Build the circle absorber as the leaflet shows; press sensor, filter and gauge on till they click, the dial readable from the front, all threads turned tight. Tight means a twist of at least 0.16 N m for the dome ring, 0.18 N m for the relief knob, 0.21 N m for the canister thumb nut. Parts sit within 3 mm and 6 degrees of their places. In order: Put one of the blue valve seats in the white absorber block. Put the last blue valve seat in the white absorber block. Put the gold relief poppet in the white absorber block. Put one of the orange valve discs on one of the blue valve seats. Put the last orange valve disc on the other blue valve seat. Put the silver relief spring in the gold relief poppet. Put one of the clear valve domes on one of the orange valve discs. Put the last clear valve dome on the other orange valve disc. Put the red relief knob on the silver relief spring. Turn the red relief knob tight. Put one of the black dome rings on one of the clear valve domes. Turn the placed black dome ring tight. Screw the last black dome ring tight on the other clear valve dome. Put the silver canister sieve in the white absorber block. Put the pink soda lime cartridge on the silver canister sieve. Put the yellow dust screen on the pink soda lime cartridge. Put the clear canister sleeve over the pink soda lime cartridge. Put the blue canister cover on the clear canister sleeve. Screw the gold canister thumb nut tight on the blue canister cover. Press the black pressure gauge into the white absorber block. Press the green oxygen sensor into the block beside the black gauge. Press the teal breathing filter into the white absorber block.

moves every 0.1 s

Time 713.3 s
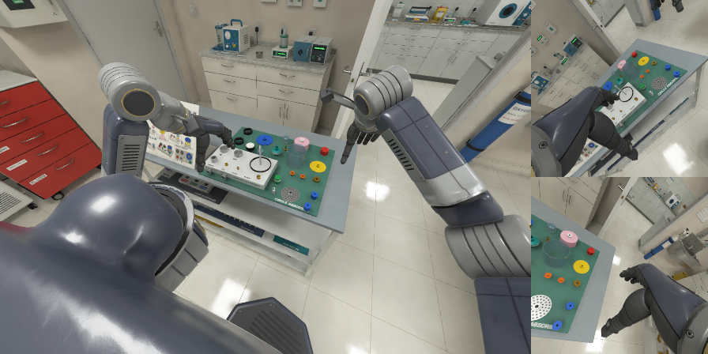C549 R562588351500600500559500581096t515488623i521606624m504606625r487607622l472604602e585571270 L464585340500600500441500419096t515512623i521394624m504394625r487393622l472396602e406596305 E535548

R500499498 L500499498
R502500495500499500500
R505500489500498500500
R510502478500495500500
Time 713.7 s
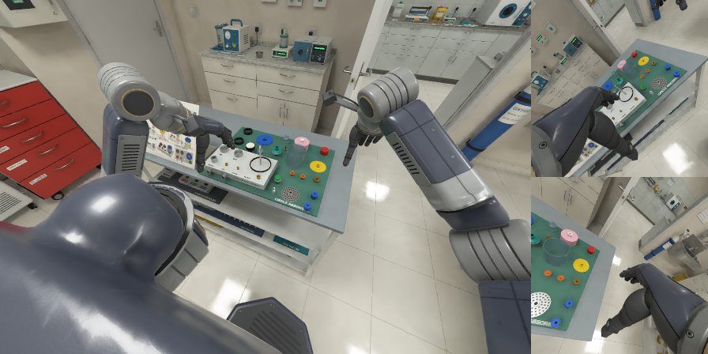C549 R563588348500600500557500582096t515488623i521606624m504606625r487607622l472604602e587572269 L464585340500600500441500419096t515512623i521394624m504394625r487393622l472396602e406596305 E535548

R516504466500492500500
R521504456500490500500
R524505449500488500500e534521461
R524506447500487501500e532521456
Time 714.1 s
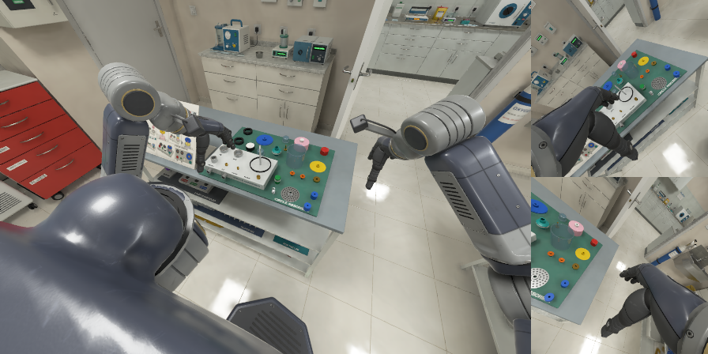C549 R572591329500600501543499590096t515488623i521606624m504606625r487607622l472604602e600581255 L464585340500600500441500419096t515512623i521394624m504394625r487393622l472396602e406596305 E535548

R524506447500487501500e527522454
R525506447499488500500
R525506446499488500500
R525505446499487500500
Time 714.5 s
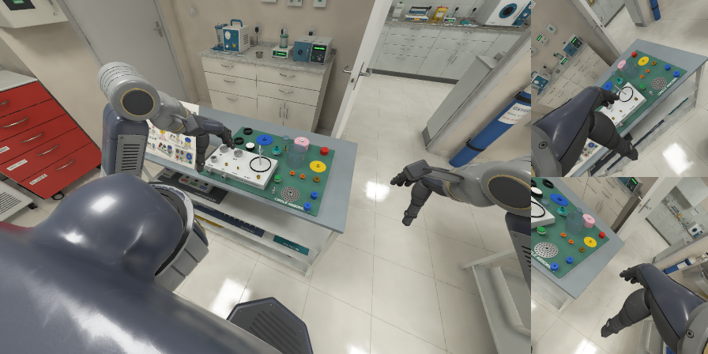C549 R582593306500600501525499597096t515488623i521606624m504606625r487607622l472604602e610592234 L464584340500600500441500419096t515512623i521394624m504394625r487393622l472396602e406596306 E535548

R525506447499487500500e508519446
R525506447499487500500e508511438
R525506446500487500500e501512438
R525506447500487500500e496510438
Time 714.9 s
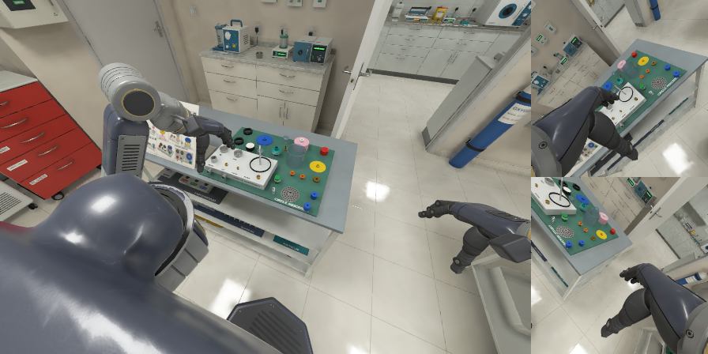C549 R593596283500600501506499600096t515488623i521606624m504606625r487607622l472604602e612599208 L464585340500600500441500419096t515512623i521394624m504394625r487393622l472396602e406596306 E535548

R525506447499487501500e491508442
R523505450499488501500e487504446
R521505455500490500500e485502454
R516504465500492500500e488499465
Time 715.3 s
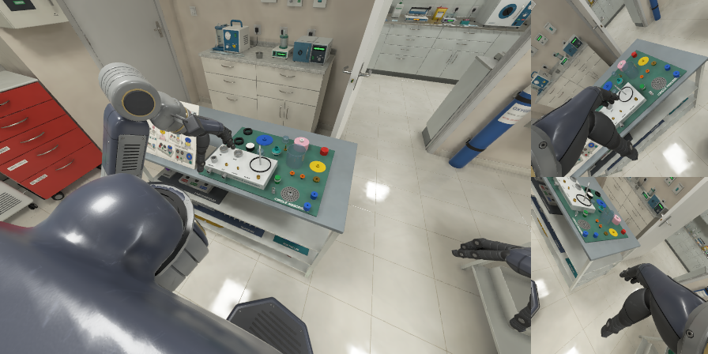C549 R603599262500600501489499599096t515488623i521606624m504606625r487607622l472604602e606602184 L464584340500600500441500419096t515512623i521394624m504394625r487393622l472396602e406596306 E535548

R510502477499494500500e494493475
R506501488e498492485
hold
hold
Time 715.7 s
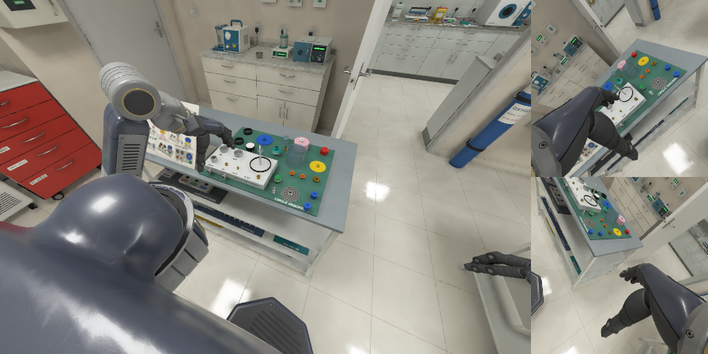C549 R605599258500600500485500599096t515488623i521606624m504606625r487607622l472604602e604600177 L464584340500600500441500419096t515512623i521394624m504394625r487393622l472396602e406596306 E535548

hold
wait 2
R499499498
hold
hold
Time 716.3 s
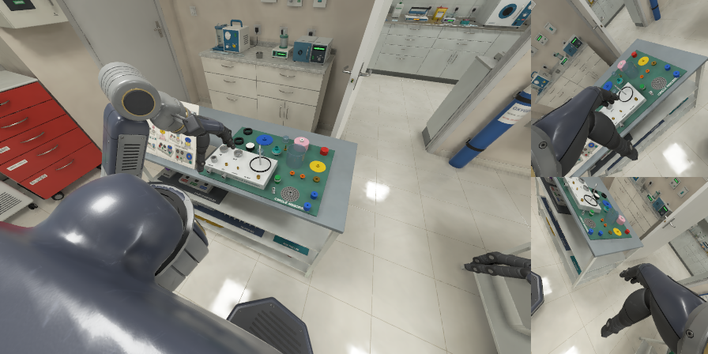C549 R605599258500600500485500599096t515488623i521606624m504606625r487607622l472604602e604600177 L464584340500600500441500419096t515512623i521394624m504394625r487393622l472396602e406596306 E535548

hold
B501502501
B503508504
B506516507
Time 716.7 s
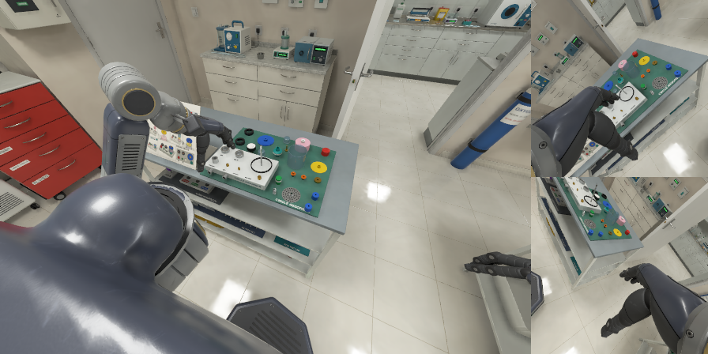C549 R605599258500600500485500599096t515488623i521606624m504606625r487607622l472604602e603600178 L464584341500600500441500419096t515512623i521394624m504394625r487393622l472396602e405596307 E535548

B509525510
B512532514
B515539517
B517545520
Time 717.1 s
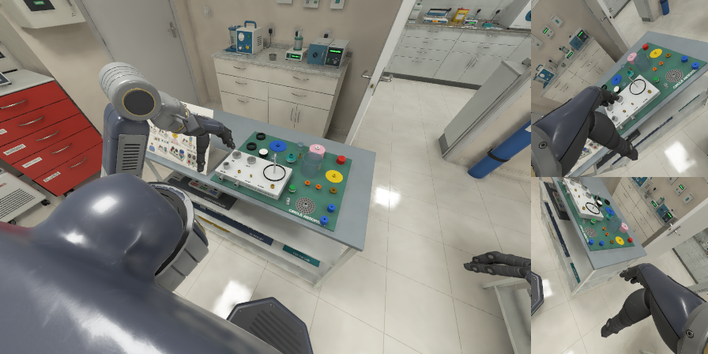C549 R605599258500600500485500599096t515488623i521606624m504606625r487607622l472604602e605600174 L464584341500600500441500419096t515512623i521394624m504394625r487393622l472396602e407596305 E535548

B518551522
B520556524
B521559526
B522562527
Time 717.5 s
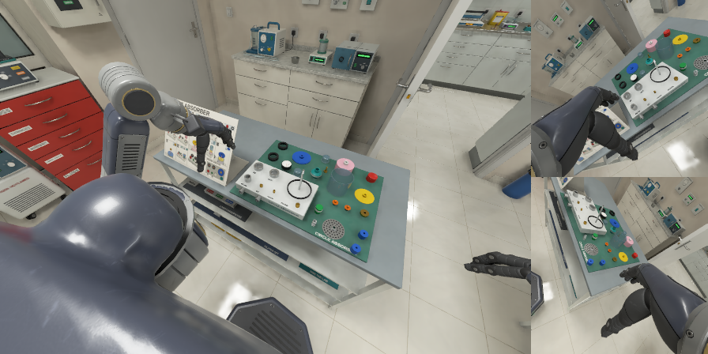C549 R605599258500600500485500599096t515488623i521606624m504606625r487607622l472604602e605600173 L464584340500600500441500419096t515512623i521394624m504394625r487393622l472396602e408596304 E535548

B523564528
B524566528
B523565529
B523564528
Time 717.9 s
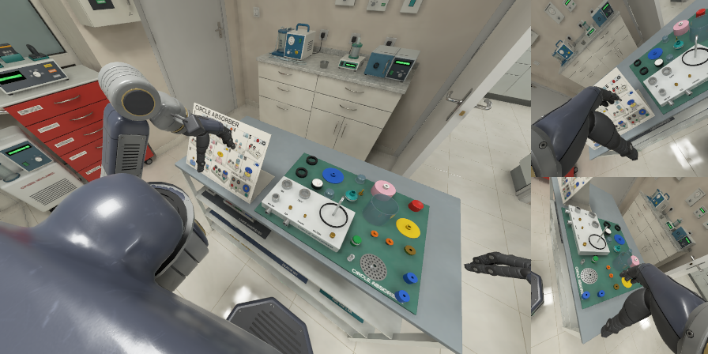C549 R605599258500600500485500599096t515488623i521606624m504606625r487607622l472604602e605600172 L464584340500600499441500419096t515512623i521394624m504394625r487393622l472396602e409596303 E535548

B522562527
L500499498 B521558525
B519554524
B518549522
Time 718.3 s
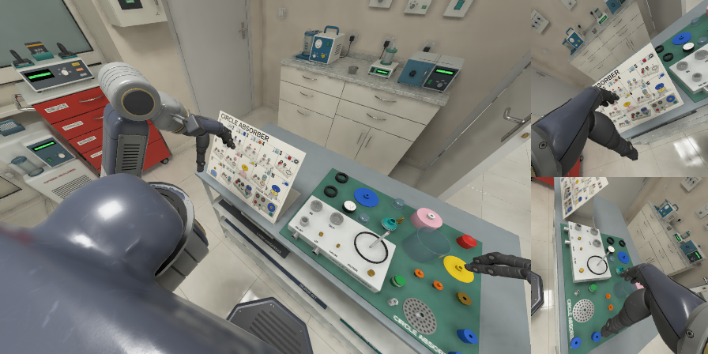C549 R605599257500600500485500599096t515488623i521606624m504606625r487607622l472604602e606600173 L464585340500600499441500419096t515512623i521394624m504394625r487393622l472396602e408596304 E535548

B516544519
B514537516
B511530513
B508522510
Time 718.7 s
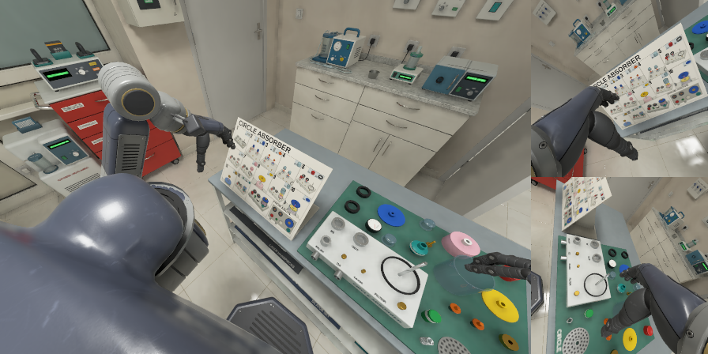C549 R605599257500600500485500599096t515488623i521606624m504606625r487607622l472604602e605600176 L464585340500600499441500419096t515512623i521394624m504394625r487393622l472396602e406596305 E535548

B505514506
B503506503
hold
hold
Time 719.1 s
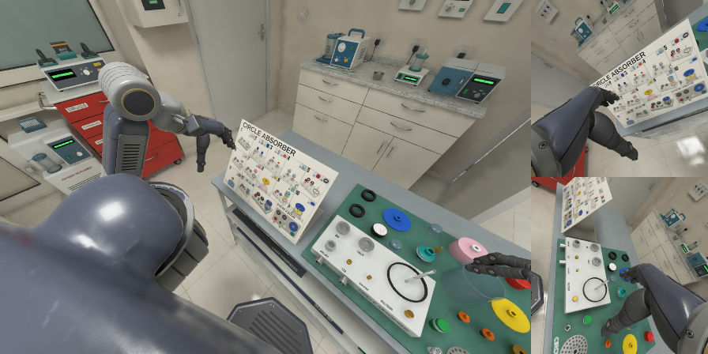C549 R605599257500600500485500599096t515488623i521606624m504606625r487607622l472604602e604600177 L464584340500600500441500419096t515512623i521394624m504394625r487393622l472396602e406596306 E535548

hold
hold
hold
E495500
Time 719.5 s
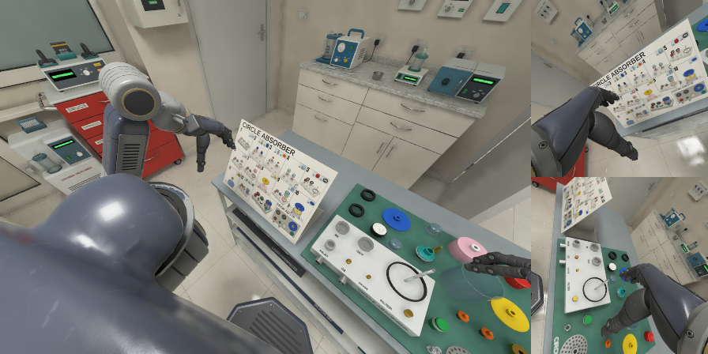C549 R605599258500600500485500599096t515488623i521606624m504606625r487607622l472604602e604600177 L464584340500600500441500419096t515512623i521394624m504394625r487393622l472396602e406596306 E535548

E477502
E448505
E414508
E385510
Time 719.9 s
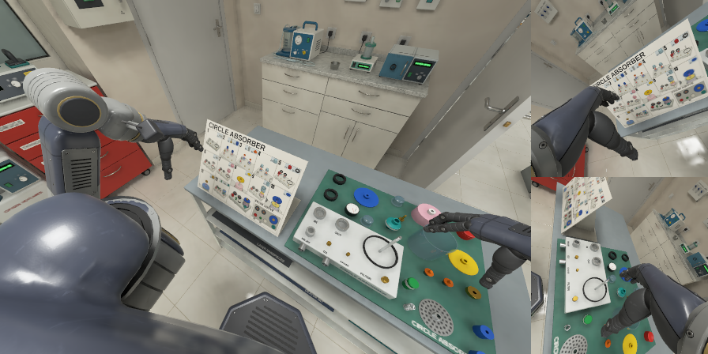C551 R594599283500600500461500592096t515488623i521606624m504606625r487607622l472604602e613599205 L438584329500600500463500407096t515512623i521394624m504394625r487393622l472396602e389595282 E521550

E364511
E355512
E359512
E375511
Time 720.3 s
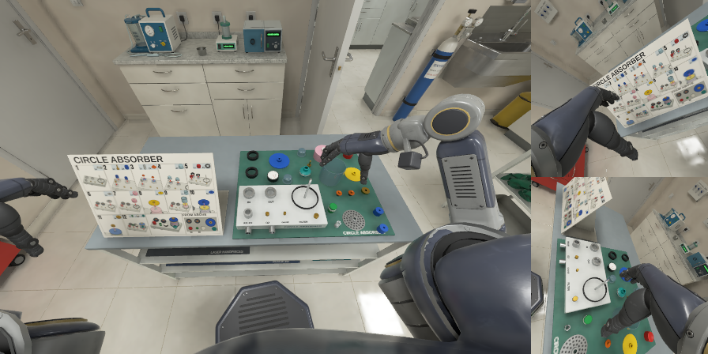C553 R552598326500600500419500559096t515488623i521606624m504606625r487607622l472604602e609598269 L394583285500600500516500401096t515512623i521394624m504394625r487393622l472396602e377594219 E490552

E402509
E437505
hold
hold
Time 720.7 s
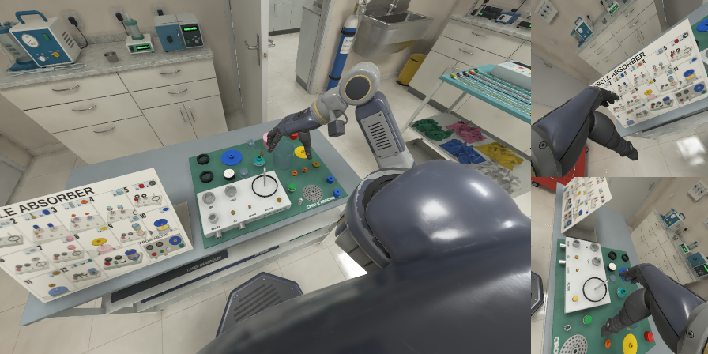C555 R515597340500600500404500528096t515488623i521606624m504606625r487607622l472604602e588598305 L381582246500600500549500413096t515512623i521394624m504394625r487393622l472396602e388594179 E470554

hold
hold
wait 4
Ri501500500r500487501l500497502
Ri502500500m501500500r500460494l502476507
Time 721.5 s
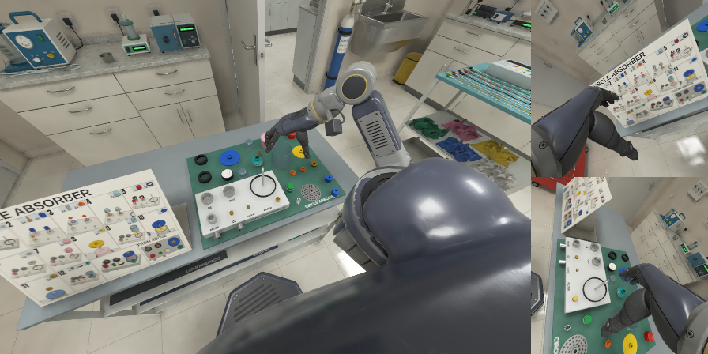C555 R514597340500600500404500527096t515488623i522605624m504606625r487598622l472602604e587598306 L381582245500600500550500413096t515512623i521394624m504394625r487393622l472396602e388594178 E470554

Ri502500500m502500500r502440468l506444494
Rm502500500r503451451l507440465
Rr503477455l504464454
Rl501493468
